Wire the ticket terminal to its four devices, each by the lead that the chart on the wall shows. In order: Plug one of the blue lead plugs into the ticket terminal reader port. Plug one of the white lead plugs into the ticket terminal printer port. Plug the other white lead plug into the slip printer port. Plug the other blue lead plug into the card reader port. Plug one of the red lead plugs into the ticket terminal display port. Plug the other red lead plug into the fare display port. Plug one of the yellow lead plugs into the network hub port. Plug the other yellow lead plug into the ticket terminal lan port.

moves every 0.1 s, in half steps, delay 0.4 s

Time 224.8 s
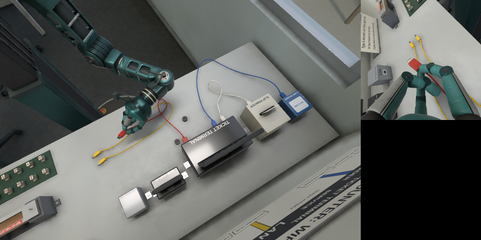C568 R444673309440566456532571563015t500529606i504503647m488507656e424636370

R506500503 B496500500
R504500501
hold
R502500502
hold
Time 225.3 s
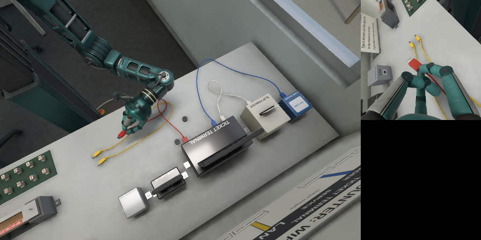C568 R443673309440566456532571563015t500529607i504503647m488507656e423635369

hold
hold
R510500492502494502500
R523500484505486505500
R528500481509478508500
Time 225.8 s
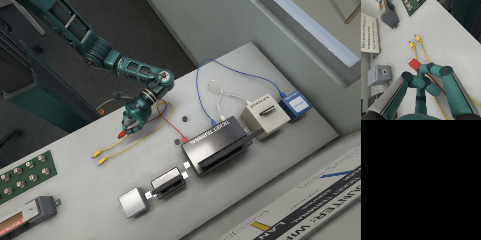C568 R444673309440566456532571563015t500529606i504503647m488507656e423635369

R526502482508474510500
R523504484508472512500
R521502485510470512500
R521502485510468514500
R521502483508468514500
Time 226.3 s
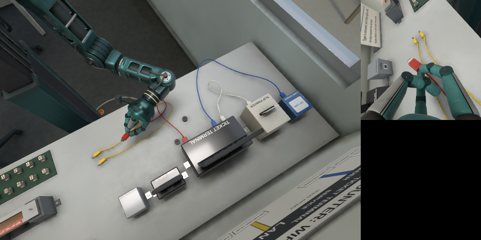C568 R448673306442566452521569570015t500529607i504503647m488507656e424634368

R521504483508468514500
R521504485508470514500
R521504485506470513500
R521506485506468513500
R521506483506468513500
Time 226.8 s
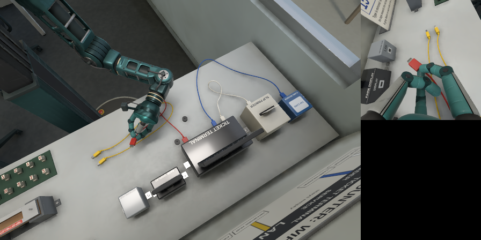C568 R454674301449563442491563577015t500529606i504503647m488507656e421636370

R521506483506468513500
R522508481506468513500
R522510480504468513500
R524512478502468513500
R524512478502470513500
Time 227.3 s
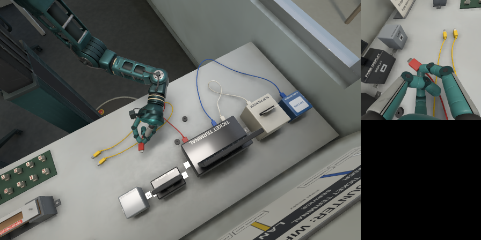C568 R461676297459561433461555574015t500529607i504502647m488507656e416637371

R525516476502476511500
R525520474503480509500
R521518475
R513516482500496500500
R508510487
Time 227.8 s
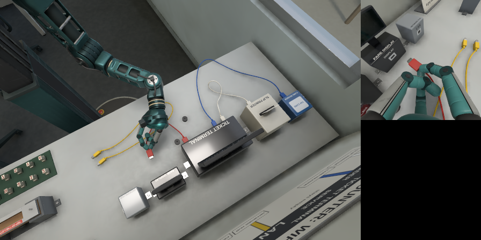C568 R467679291471559425435546561015t500529606i504502647m489507656e414638371

R505506495
hold
hold
R500500500
hold
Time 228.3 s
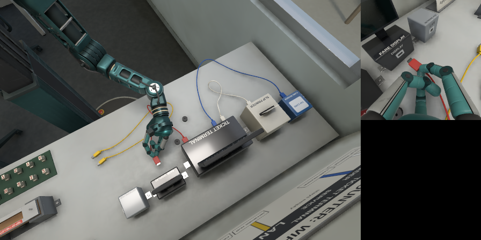C568 R472683285475559423430544556015t500529607i504502647m489507656e418636368

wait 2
R506504489
R514510476
R515510472
R512506478
R509502483
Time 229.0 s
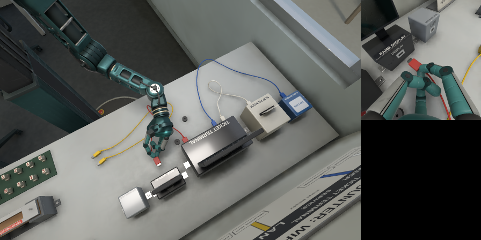C568 R472683284475559423430544556015t500529606i504502647m489507656e419636367

R508500487
hold
R503500496
hold
hold
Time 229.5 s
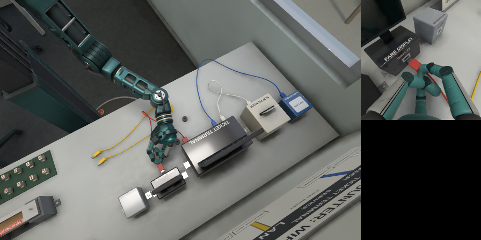C568 R476685279475559423430544556015t500529606i504502647m489507656e424633363

R498500500500502500500
hold
hold
hold
R502500500500500502500
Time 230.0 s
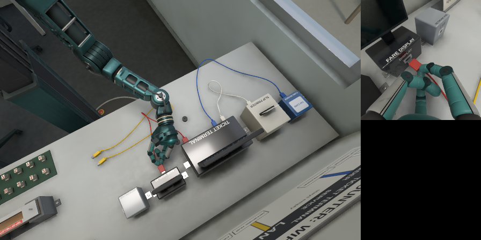C568 R476685278474559423430544557015t500529606i504502647m489507656e425633362

R502500498
R505498497
R503500494
R503500494
R503500492
R505498493
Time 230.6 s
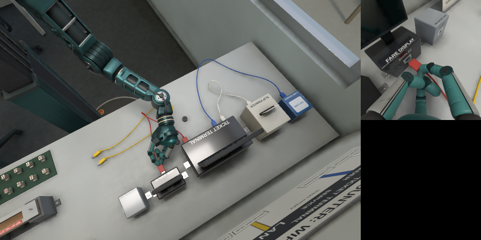C568 R476685278474558423430544557015t500529606i504502647m489507656e426632362

R505498493
hold
hold
hold
hold
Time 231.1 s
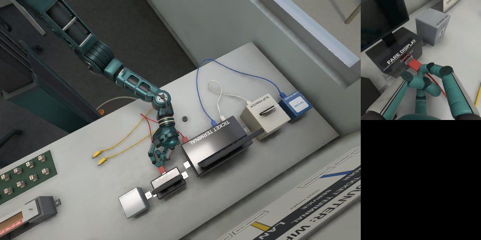C568 R477685277473558423430543557015t500529606i504503647m489507656e428632361

R508498491
R508498489
R510498488t500500499
R513496486
R513496484
R513496482t500500501
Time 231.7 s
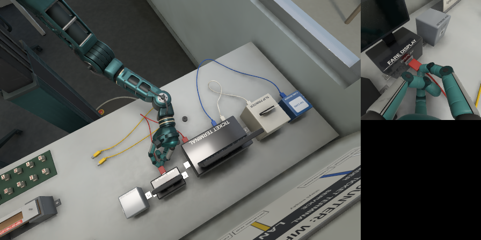C568 R477685276473558423430543557015t500529606i505503647m489507656e428631360

hold
hold
hold
hold
R508498491
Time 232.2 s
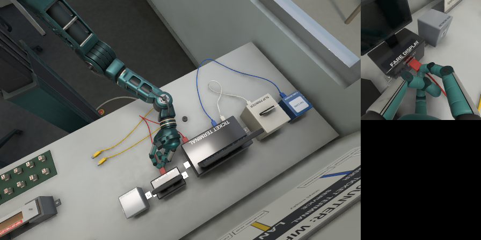C568 R478685275473559424430543557015t500529606i505503647m489507656e430630359

R505498495
R502498498
R500500502
hold
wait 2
Ri507504502m496502499
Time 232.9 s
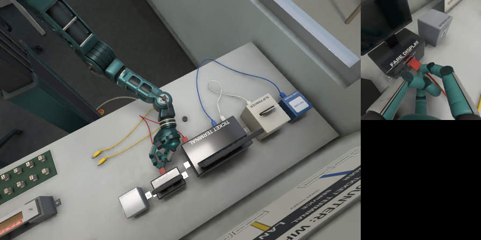C568 R478685275473559423430543557015t500529606i505503647m489507656e429631360

Rt500500498i508505500m492505500
Rt500500497
R498500502i510506501m492505499
Ri506504504m498501498
Rt500500501i503502504m503498497
Ri499500503
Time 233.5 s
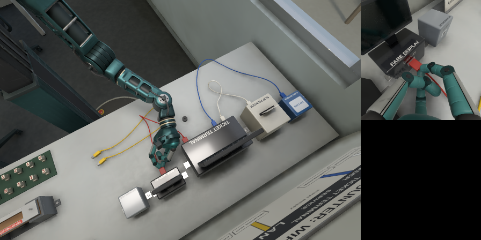C568 R478685275474558423430544557022t500529605i509505647m484509656e429631360

Rt500500502i499499502
Rt500500502
hold
hold
R503486509
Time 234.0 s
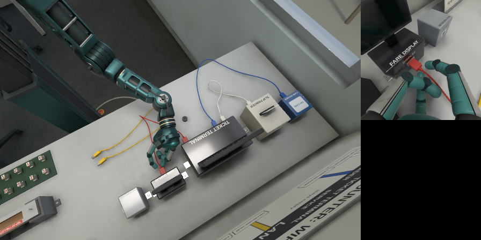C568 R477685276474558423430544557028t500529605i516509652m484509653e428631360

R505472519
R503462527500502498500
R498456532501506496500
R488458530501514492500
R477468526502522488500
R468476521501526484500
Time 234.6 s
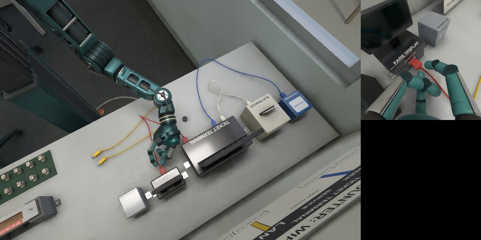C568 R478680279474559423431544557027t500530607i516509652m484509653e426633363

R464480518500530480500
R463484516500532480500
R461488513499532482500
R461492511497532481500
R462492509497532481500
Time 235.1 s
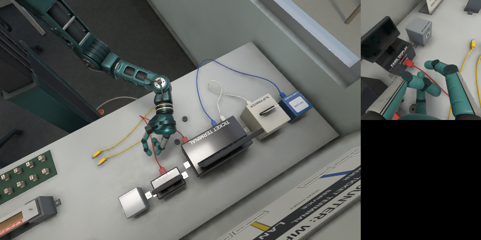C568 R472672286468564430450551570027t500530606i516509652m484509653e422635367

R460494507497532481500
R458496507497532481500
R458498507495530481500
R458500507495530481500
R458502507495532481500
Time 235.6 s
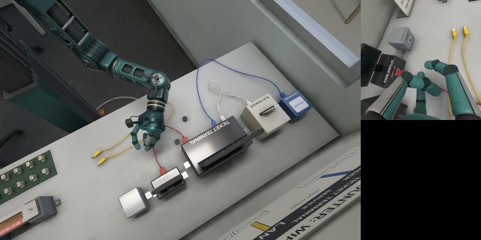C568 R461669290461569440483559579027t500529607i516509652m484509653e421635367

R457504504495532483500
R455506504495532483500
R453508504493532482500
R451510501493532484500
R451512501493532484500
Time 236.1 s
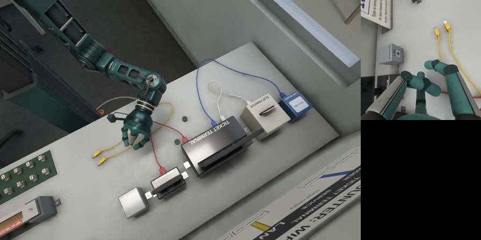C568 R449670291458574448517563576027t500529607i516509652m484509653e418636367

R449518501493530484500
R447524499492528486500
R450532497494522491500
R456536494495516493500
R469534492
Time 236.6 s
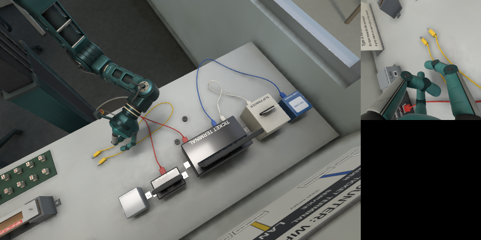C568 R436673292456578456548562562027t500530606i516509652m484509653e415637366

R483528495
R491518496
R496508497
hold
hold
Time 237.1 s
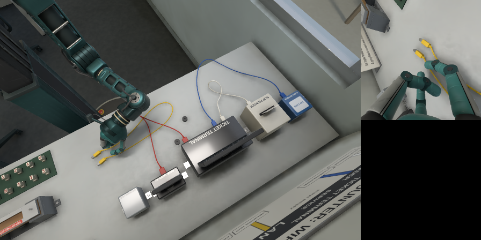C568 R426682291455579458558561553027t500530606i516509652m484509653e411638366

hold
hold
R489514492
R478528484
R475532481
R479528482
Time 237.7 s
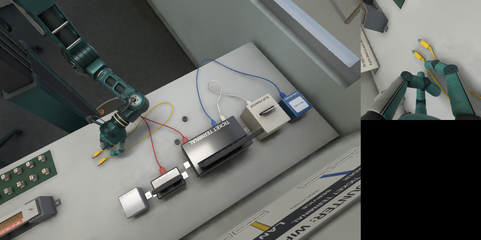C568 R425683291455579458558561554027t500529607i516509652m484509653e411638366

R484522487
R489518492
R495516495
R498514498500500502500
hold
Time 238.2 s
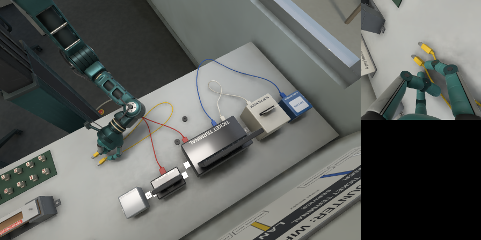C568 R420690286455579458558561554027t500529607i516509652m484509653e410638364

hold
Ri502501502m498501502
Ri503502503m497502502
Ri492495500m508496500
Ri486492493m515491492
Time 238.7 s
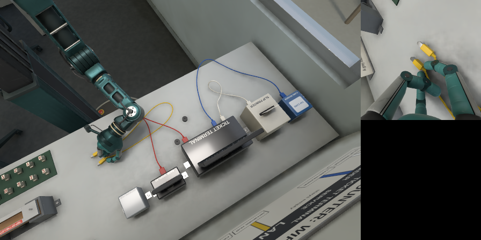C568 R419692285455578458558562553025t500530606i514508652m486508652e411637363

R498506500m514492492
Ri492497495m508496495
Ri493497496
Ri493497496
Rt500500498i492497496
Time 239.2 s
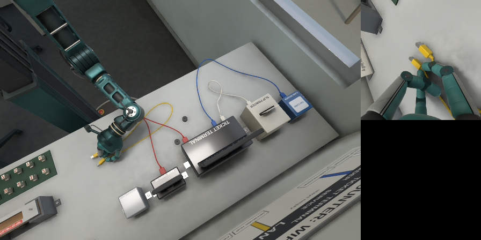C568 R419693286455579458558562553017t500530606i509505651m491505651e411637363

hold
hold
hold
R500504500
R500508500
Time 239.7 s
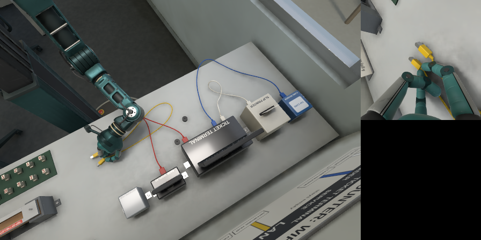C568 R419693286455579458558562554017t500529605i509505651m491505651e411637363

Rt500500501
R500506500t500500502
R500496500
R500484500
R500474500t500500498
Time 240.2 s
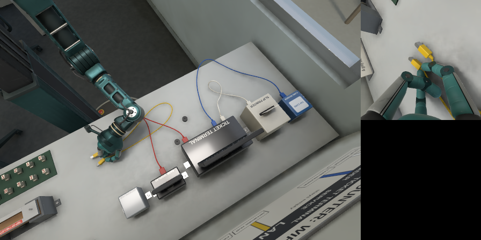C568 R419693286454578458558562553017t500530605i509505651m491505650e411637363

R498474500
R498484502
hold
R502498500
hold
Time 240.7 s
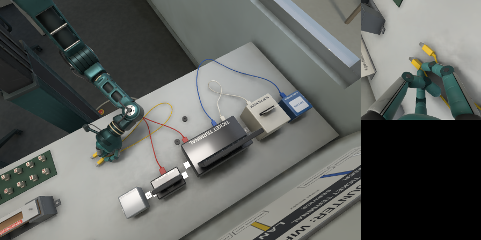C568 R419689285455579458558562554017t500529605i509505651m491505651e410638364

hold
hold
Rt500500502i484491489m509495498
Rm508495500
Rt500500499
Rm511493496
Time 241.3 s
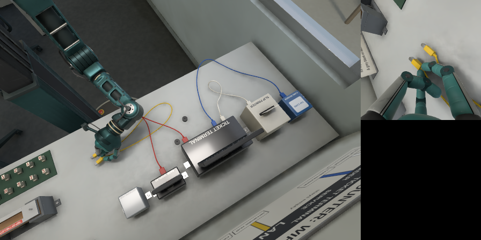C568 R419688286455579458558562554017t500529604i509505651m491505651e410638365

Rm514492493
hold
hold
hold
hold
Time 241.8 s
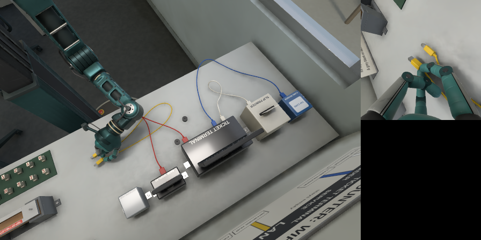C568 R419688286455579458558562554015t500529604i506503649m490506655e410638365

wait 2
R500484500
R500466498
R502454498500496502500
R504450499501492508500
R508456499501484514500
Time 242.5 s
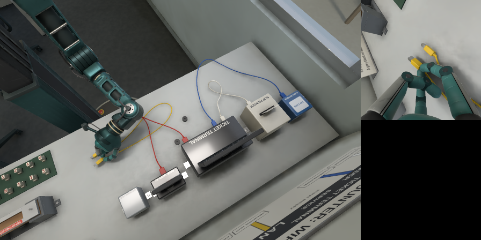C568 R419688286455579458558562554015t500529604i506503649m490506655e410638365

R512468500503478519500
R513476498504474523500
R513482496504472525500
R513488498503472527500
R513492498504474525500
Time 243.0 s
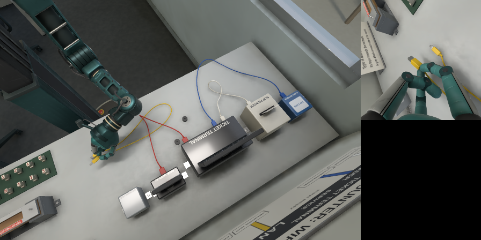C568 R420676285453576455548565559015t500529604i506503649m490506655e408638367

R513494496506474525500
R513496496505474527500
R513500496503474527500
R513500496503474527500
R513502496503474527500
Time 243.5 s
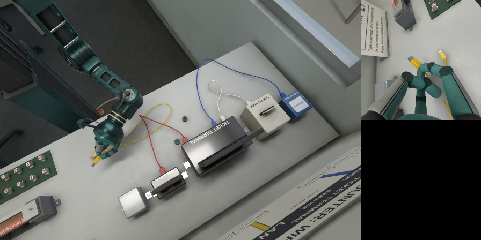C568 R424672284449566445516570570015t500529604i506503649m490506655e406639370

R513504496503474527500
R513504496503474527500
R513504494505474527500
R513506494505474529500
R513508494503476529500
